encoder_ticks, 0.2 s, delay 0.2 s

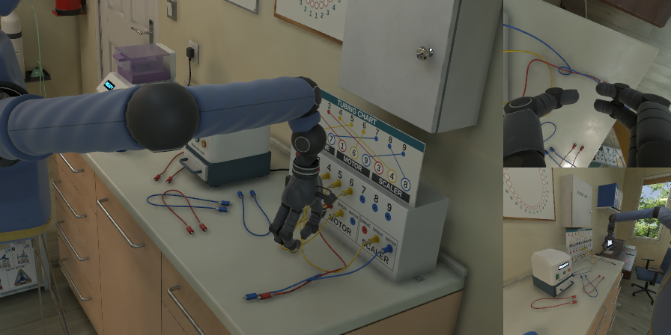R joints 133 58 -135 106 -77 19 -75, 699 -494 1053, 0 2 -100, -90 -44 -1, 24, tips 0 -24 159, 15 23 160, -15 22 160. Torso joints 686. Base. Camera 79 -1747 1909, 33 84 -44, 94 -34 5
3559,2712,513,3258,1175,2260,1199,24,0,-24,159,15,23,160,-15,22,160,686,0,0,2048

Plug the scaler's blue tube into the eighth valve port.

3585,2787,460,3395,1194,2183,780,24,0,-24,159,15,23,160,-15,22,160,686,0,0,2048
